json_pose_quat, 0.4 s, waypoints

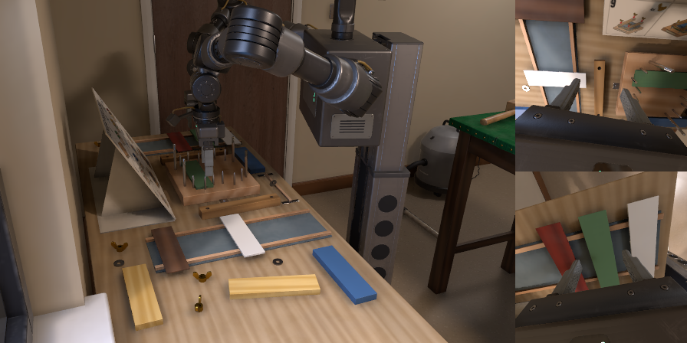R 473 -304 69, 0 0 -100, -96 -29 0, 74. L 440 259 150, 0 0 -100, 12 -99 0, 74. Base. Camera 412 1408 661, -8 -90 -42, -100 8 2
{"right": {"position": [0.473, -0.304, 0.069], "rotation": [0.001, 0.802, -0.597, 0.001], "gripper": 0.074}, "left": {"position": [0.440, 0.259, 0.150], "rotation": [0.002, 0.998, 0.060, 0.000], "gripper": 0.074}, "base": [0.000, 0.000, 0.000]}

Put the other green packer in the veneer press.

{"right": {"position": [0.473, -0.305, 0.027], "rotation": [-0.001, 0.804, -0.595, 0.000]}}
